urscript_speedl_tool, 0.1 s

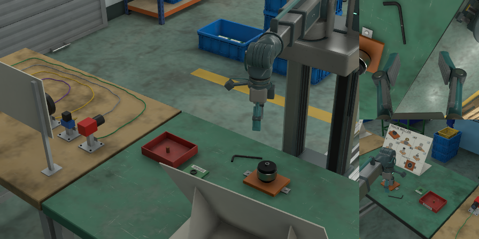R 204 961 1509, 0 100 0, 23 0 97, 60. Base. Camera 1077, -2 53 85, 100 4 0

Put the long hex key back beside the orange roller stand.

speedl(in_tool([-0.016, 0.096, -0.086, 0.00, 0.00, 0.00]), a=5)
rq_move(96)
set_base([0.000, 0.000, 0.00])
